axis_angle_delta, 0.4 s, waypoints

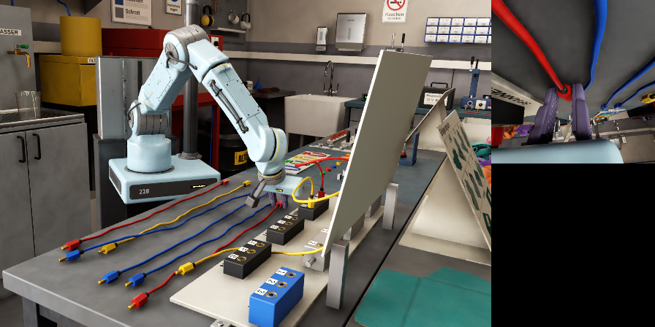R 546 219 15, -31 37 -88, -76 -65 0, 20. Camera 1506 -349 393, -87 43 -24, 43 90 4

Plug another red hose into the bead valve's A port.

position: 0.0 0.0 0.0; rotation: 0.21 -0.65 -0.73 0.1; gripper: 0.0
